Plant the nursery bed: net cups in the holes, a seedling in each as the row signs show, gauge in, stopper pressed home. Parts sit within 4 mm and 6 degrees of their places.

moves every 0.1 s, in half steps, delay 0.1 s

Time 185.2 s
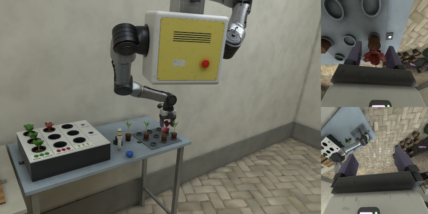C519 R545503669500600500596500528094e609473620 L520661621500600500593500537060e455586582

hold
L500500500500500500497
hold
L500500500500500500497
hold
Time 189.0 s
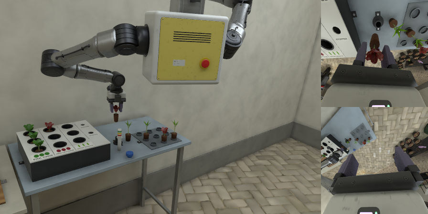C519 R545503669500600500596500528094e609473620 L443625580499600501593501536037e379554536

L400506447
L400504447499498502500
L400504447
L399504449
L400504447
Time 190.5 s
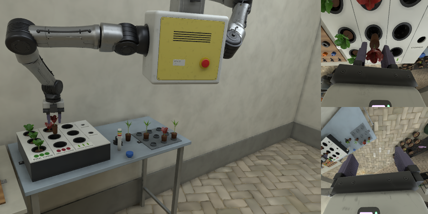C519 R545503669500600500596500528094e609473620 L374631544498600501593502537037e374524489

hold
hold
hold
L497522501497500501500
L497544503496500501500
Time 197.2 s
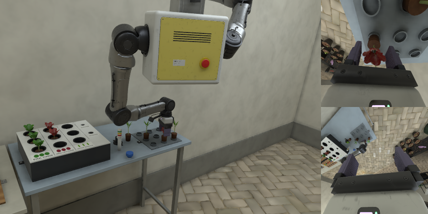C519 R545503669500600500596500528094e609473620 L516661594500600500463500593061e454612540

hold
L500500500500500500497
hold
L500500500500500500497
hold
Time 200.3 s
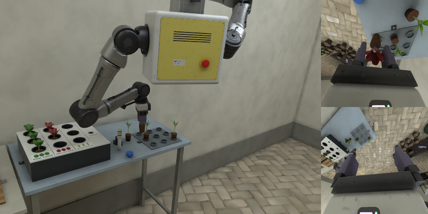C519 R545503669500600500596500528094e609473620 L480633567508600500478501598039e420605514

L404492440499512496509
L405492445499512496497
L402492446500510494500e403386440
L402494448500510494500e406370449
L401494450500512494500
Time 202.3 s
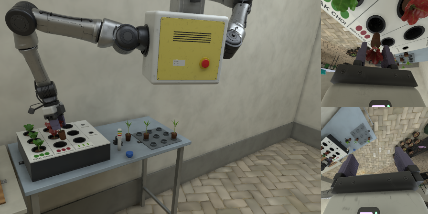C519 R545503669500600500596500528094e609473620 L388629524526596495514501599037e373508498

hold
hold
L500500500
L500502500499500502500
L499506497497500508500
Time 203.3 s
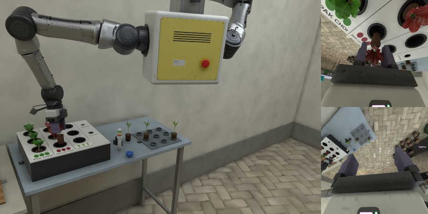C519 R545503669500600500596500528094e609473620 L387634524511599490515508599037e372513497

L498550499498500512500
L500560500
L500554500
L500540500500500500527
L497520501
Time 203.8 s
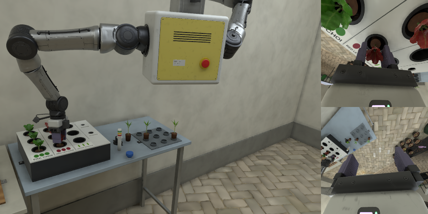C519 R545503669500600500596500528094e609473620 L387647524504599489514511598037e373529491

hold
hold
hold
L500500500
hold
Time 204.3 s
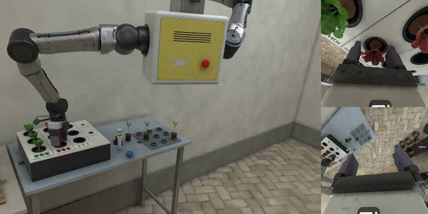C519 R545503669500600500596500528094e609473620 L387649524504599489514511598064e374532490

hold
L500476500
L501446503
L507418509
L520406520502502501510
L543412539502504501500
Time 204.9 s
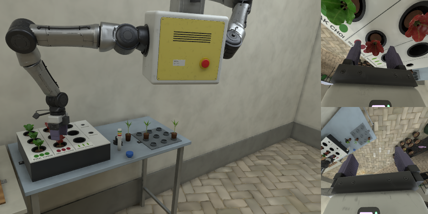C519 R545503669500600500596500528094e609473620 L387639525504599489514511598064e372521494

L561432556503506499500
L577464570503508499500
R500500500 L583490576504510501500
L587508578504510501500
L586514580504508499500
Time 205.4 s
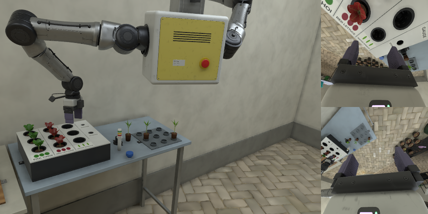C519 R545503669500600500596500528094e609473620 L403624539503600491520508598074e372520495

L584518581504508499500
L584518581504508501500
L586518580504510501500
L586516580504510501500
L584516579504510501500
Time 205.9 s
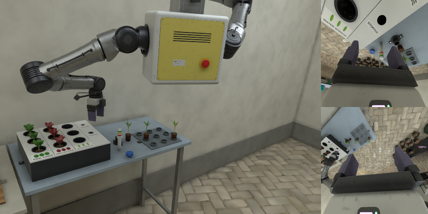C519 R545503669500600500596500528094e609473620 L426628560502600494527505596074e383566494

L584518579504508501500
L584518579504508499500
L585516577504508499500
L578516572504508501500
L572518566504508501500
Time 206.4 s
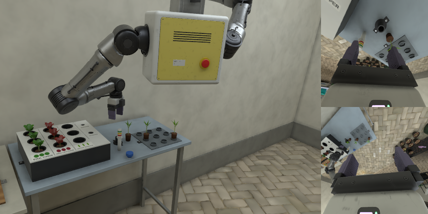C519 R545503669500600500596500528094e609473620 L448633581501600497535502594074e401591515

L559520555504506501500
L545522541504504501500
L525520524502504501500
L511518510e505502510
hold
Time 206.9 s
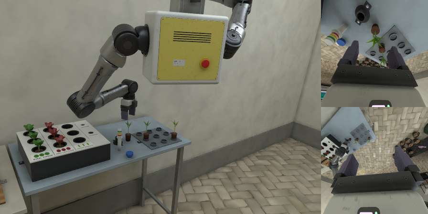C519 R545503669500600500596500528094e609473620 L462638594500600500540500592074e414600529

L498504499
hold
hold
L500522500
L500544500
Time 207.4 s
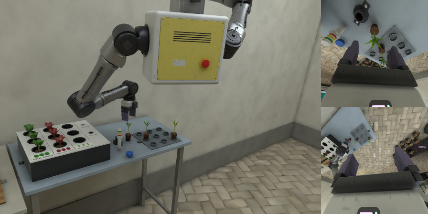C519 R545503669500600500596500528094e609473620 L462640594500600500540500592074e413599529

L501562498
L501564498501500498497
L500556500
L500540500
L500522500
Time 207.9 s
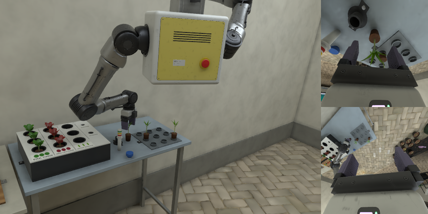C519 R545503669500600500596500528094e609473620 L462655594500600500540500592072e416602527

L500508500500500500497
hold
L500498500500500500497
hold
L500500500500500500497
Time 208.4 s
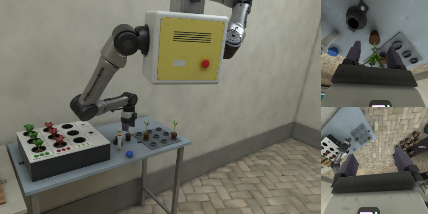C519 R545503669500600500596500528094e609473620 L462656594500600500540500592065e417602526

L500500500
L500500500500500500497
hold
L500500500500500500497
hold
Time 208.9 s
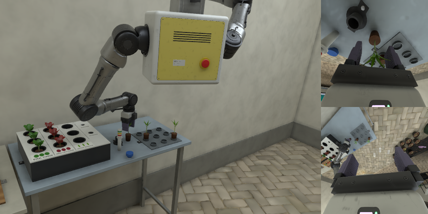C519 R545503669500600500596500528094e609473620 L462656594500600500540500592057e417602526

hold
L500500500500500500497
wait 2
L500500500500500500497
L498496499
L496478499
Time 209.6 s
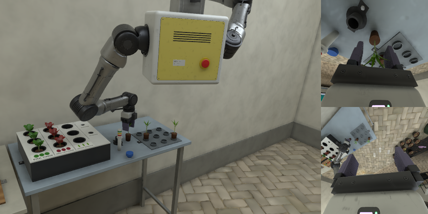C519 R545503669500600500596500528094e609473620 L462656594501600500540500592053e417602526

L490456499
L466440494500500500497e463476495
L440434489500500500496e444464484
L417440483e435456473
L411448481500500500497e434450466
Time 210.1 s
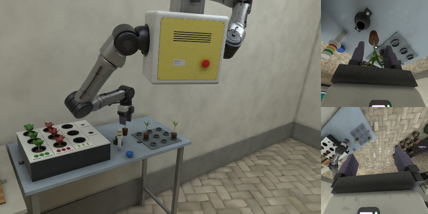C519 R545503669500600500596500528094e609473620 L455645593500600500540500592048e410598525

L406456477
L404460478
L402464478
L401464480
L399468479
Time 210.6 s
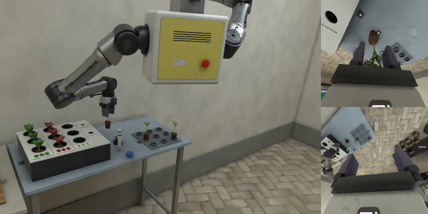C519 R545503669500600500596500528094e609473620 L431633587501600501540499592046e393583514

L399470479502500501497
L397472478502500501496
L397474478500500500509
L397476478
L399480479500500500497
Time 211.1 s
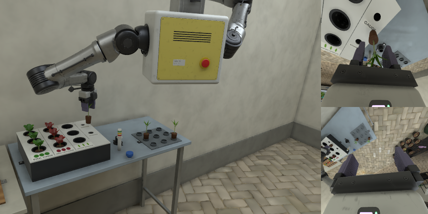C519 R545503669500600500596500528094e609473620 L404625582501600501540499592045e382565504

L406488479
L415496482
L435508485
L455518490
L477522494500500500496
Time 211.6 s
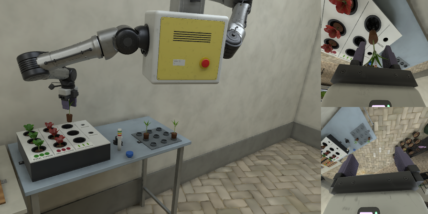C519 R545503669500600500596500528094e609473620 L381623577501600501540499592044e377552498

L492520497500498500509
L500512500500500500497
L502504501500500500496
L500498500502500501509
hold
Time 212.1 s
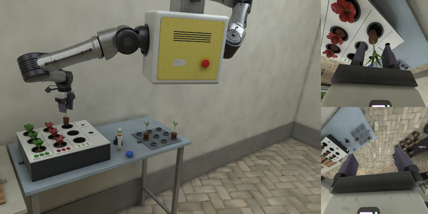C519 R545503669500600500596500528094e609473620 L378627576501600501540499592043e377554498

L500500500500500500497
hold
hold
hold
hold
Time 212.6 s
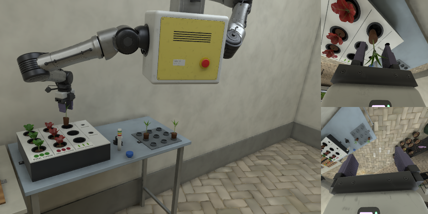C519 R545503669500600500596500528094e609473620 L378627576501600502540498592042e377553498

hold
L500500500500500500496
L500500500500500500509
L500500500500500500509
hold
L499508502503500497497
L499522504511500493509
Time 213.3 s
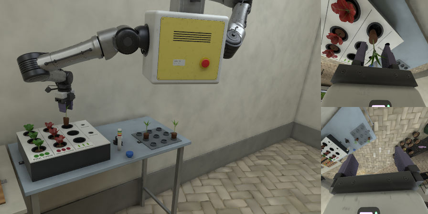C519 R545503669500600500596500528094e609473620 L378627576501600502540498592040e377553498

L501542504512500491500
L499562502508500496509
L501568503
L500556500
L499534502500500500530
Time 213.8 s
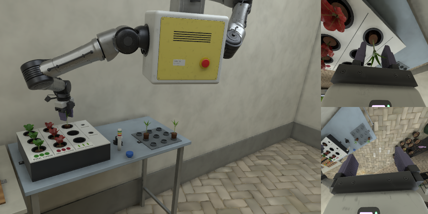C519 R545503669500600500596500528094e609473620 L378640577505600508540490591040e380560498

L498514499
hold
hold
hold
hold
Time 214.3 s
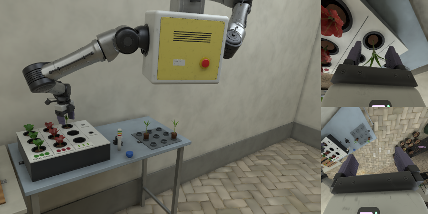C519 R545503669500600500596500528094e609473620 L378643577505600508540491591066e381563499

hold
hold
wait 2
L500478500
L502452501
L502424501
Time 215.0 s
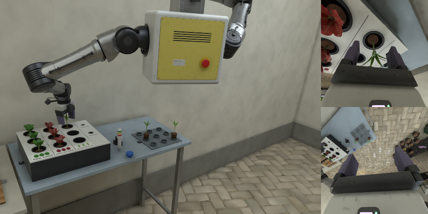C519 R545503669500600500596500528094e609473620 L378642577505600508540490591070e381562498

L510414501500502500504e475436493
L531422507
L555444511497504501500
L582474514497506501500
L600498519497506501500
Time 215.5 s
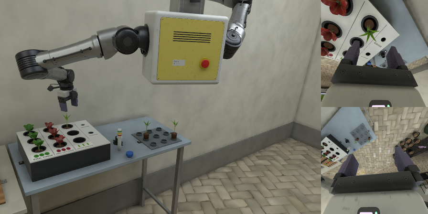C519 R545503669500600500596500528094e609473620 L384623578504600507541491591071e376551497

L608512519498506499500
L609514522498508499500
L605514521499508502500
L606514519499508502500
L606514519497506501500
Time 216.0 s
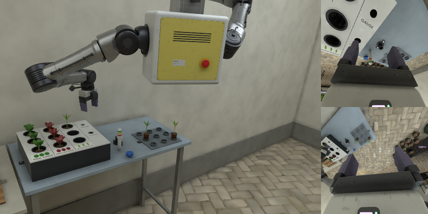C519 R545503669500600500596500528094e609473620 L411624583504600506547493588074e382567504

L608514519497506501500
L607514521497508501500
L606514519497508501500
L606514519497508501500
L608514519499508502500
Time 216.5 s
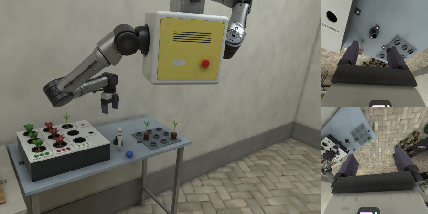C519 R545503669500600500596500528094e609473620 L439628588502600503553496585074e395585517

L607514521499508502500
L606514519497506501500e568544558
L606512519497506501500
L603514520497508501500
L598514518
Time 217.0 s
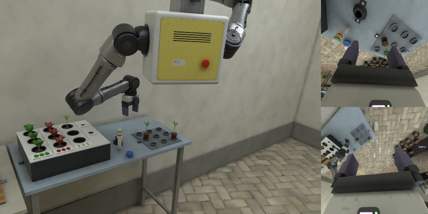C519 R545503669500600500596500528094e609473620 L467632593501600501558498582074e413598533

L588516516498506499500
L570518512500506500500
L552520510
L528518504500502500500
L512516502
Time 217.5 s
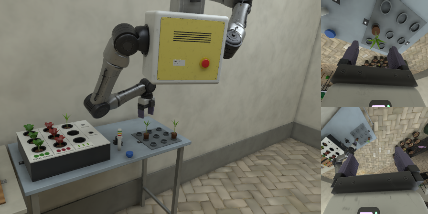C519 R545503669500600500596500528094e609473620 L488636597500600500562500578074e429604542

hold
hold
L498500499
hold
hold
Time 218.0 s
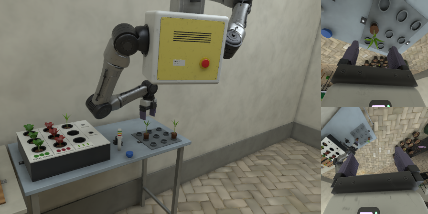C519 R545503669500600500596500528094e609473620 L489638598500600500563500578074e430605542

hold
L498522499e496498499
L496546499
L496562499
L500564500500500500497
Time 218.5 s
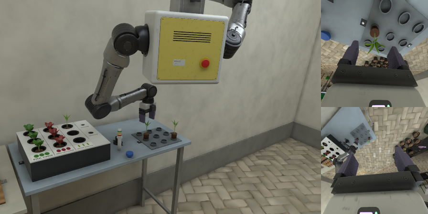C519 R545503669500600500596500528094e609473620 L489644597500600500562500578074e430605541

L500556500500500500496
L500540500
L500520500
L500506500500500500497
hold
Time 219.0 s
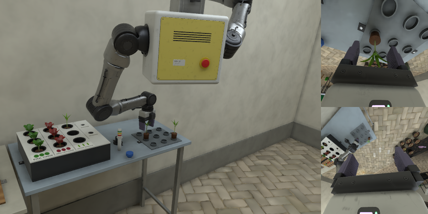C519 R545503669500600500596500528094e609473620 L489655597500600500562500578067e432606539

L500500500500500500497
hold
L500500500500500500497
hold
L500500500500500500497
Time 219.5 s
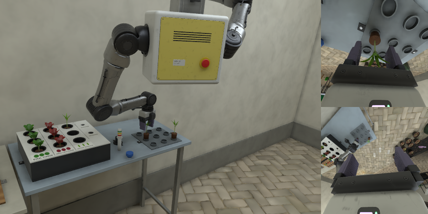C519 R545503669500600500596500528094e609473620 L489655597500600500562500578061e432606539

hold
L500500500500500500497
hold
hold
hold
L496478499500500500497
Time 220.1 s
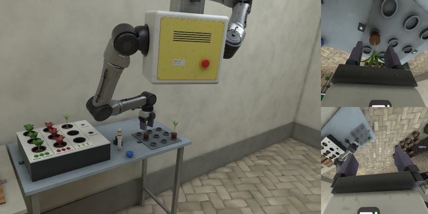C519 R545503669500600500596500528094e609473620 L489655597500600500562500578056e432606539

L487454495500500500496
L460440486e456484493
L435440475e435476479
L415446465e424470464
L408454461499500502497e421466453
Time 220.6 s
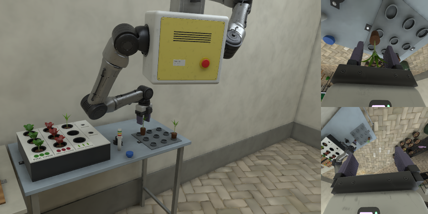C519 R545503669500600500596500528094e609473620 L481644595500600500562500578052e423603537

L404464459499500502496e419460448
L402468459e418454443
L400472458e420446440
L400474458e422438438
L400478458
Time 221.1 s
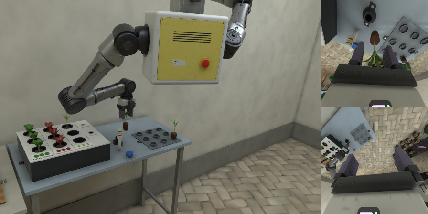C519 R545503669500600500596500528094e609473620 L456634584499600500562500578049e402592523

L400478460499500502497
L398478459499500502496
L398478459500500500509
L398478457500500500497
L400480458499500502496
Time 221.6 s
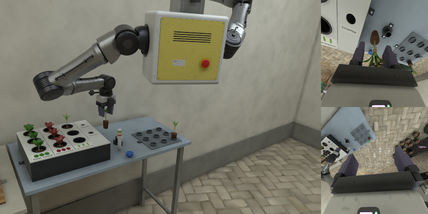C519 R545503669500600500596500528094e609473620 L430628573499600500562501578047e385571506

L400482458499500502509
L400484458
L404488459500500500509
L413494465500500500509
L431502473
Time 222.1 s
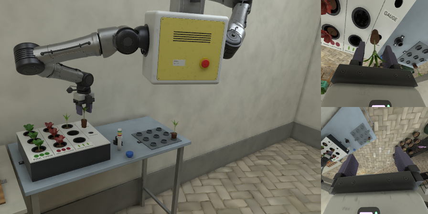C519 R545503669500600500596500528094e609473620 L404624562498600500563501578046e375542495

L448510479
L471516487499500502500
L489516494
L501512498
hold
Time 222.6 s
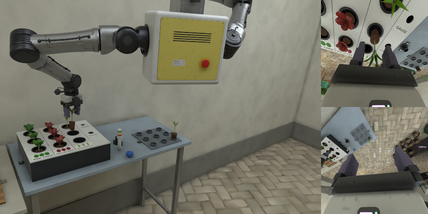C519 R545503669500600500596500528094e609473620 L392626557498600500563502578046e373533493

hold
hold
L500522500498500495500
L500544500496500492500
L502560501498500493500
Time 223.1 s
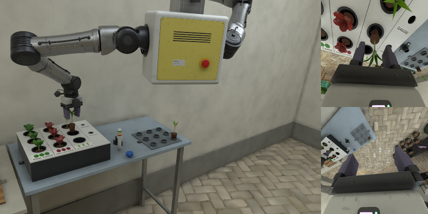C519 R545503669500600500596500528094e609473620 L392630557500600499563501578046e374535493

L502564501
L500556500
L500540500500500500524
L500520500
L500506500
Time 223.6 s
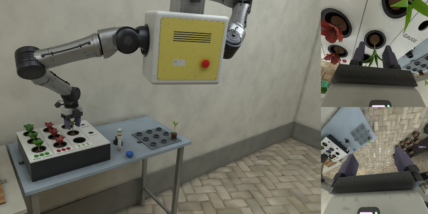C519 R545503669500600500596500528094e609473620 L392643557502600498562500578046e376548493

hold
hold
L500500500
hold
hold
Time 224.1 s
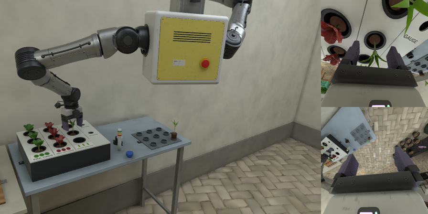C519 R545503669500600500596500528094e609473620 L392643557502600498563500578070e377549494

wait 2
L500474500
L500448500
L499428502
L509424503500500500504
L534442512
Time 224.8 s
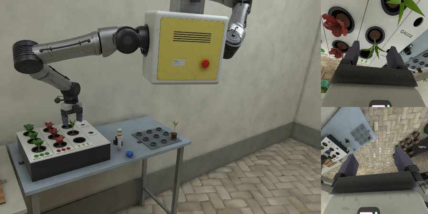C519 R545503669500600500596500528094e609473620 L392634557502600498563500578070e375541493

L559468519
L587492529
L602502534
L612508538e529610532
L611508540502500501500
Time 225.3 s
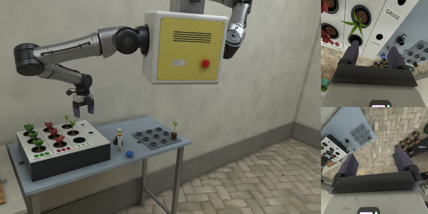C519 R545503669500600500596500528094e609473620 L409626563502600498563500578074e376549496

L609508539
L610508537
L612508538
L612508538
L610508537
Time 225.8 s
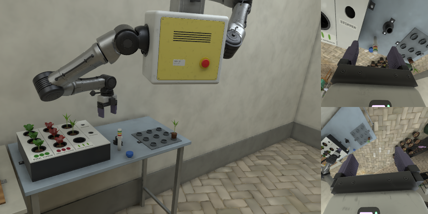C519 R545503669500600500596500528094e609473620 L438628573501600499563500578074e388577508

L610506537499500502500
L610506537e580568573
L610508537e583558572
L610508537e586550569
L610508537e591544566
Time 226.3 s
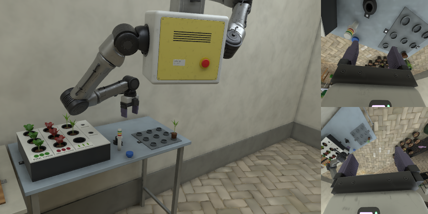C519 R545503669500600500596500528094e609473620 L467630583500600499563501578074e409597527

L612506538502500501500e592536563
L610506537e594528559
L608506536e594522557
L610508537e596516553
L610508537e596508551
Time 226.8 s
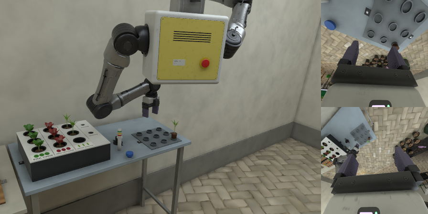C519 R545503669500600500596500528094e609473620 L496632593500600499562501578074e434605544

L610506537e595500549
L602508534e589496542
L595510532e583494536
L576512525503500499500
L558514521
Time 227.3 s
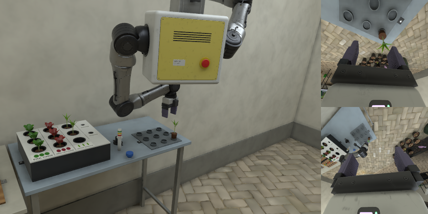C519 R545503669500600500596500528094e609473620 L523634602500600499562501578074e458605556

L532518511
L516518503500500500500
hold
L500504500
hold
